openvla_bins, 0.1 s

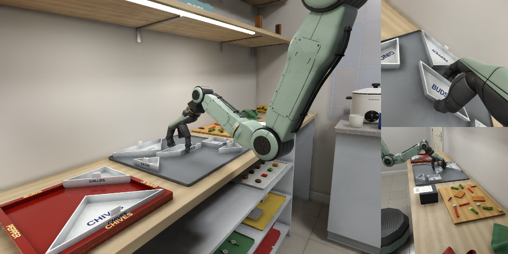R -48 89 1018, 5 98 21, -77 -10 62, 67, tips 20 13 149, 30 99 150, 8 99 150, -13 48 73. Base. Camera 333, -4 -98 -21

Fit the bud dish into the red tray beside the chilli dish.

128 121 126 128 128 128 115 128 128 128 128 128 128 128 128 128 128 128 128 128 128 128
